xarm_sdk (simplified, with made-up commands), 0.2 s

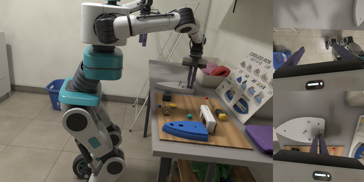R 533 -7 45, 0 0 -100, 95 -32 0, 7. L 300 356 211, 0 0 -100, 0 -100 0, 128. Base. Camera 24 -1151 451, 16 92 -36, 99 -14 10
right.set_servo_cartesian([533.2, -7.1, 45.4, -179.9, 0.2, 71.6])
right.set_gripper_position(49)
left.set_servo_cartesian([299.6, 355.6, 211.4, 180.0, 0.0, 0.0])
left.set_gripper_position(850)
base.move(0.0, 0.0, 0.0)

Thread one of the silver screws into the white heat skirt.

right.set_servo_cartesian([533.1, -7.2, 44.6, -179.8, 0.2, 71.9])
right.set_gripper_position(148)
left.set_servo_cartesian([299.8, 355.5, 211.3, 180.0, 0.0, 0.0])
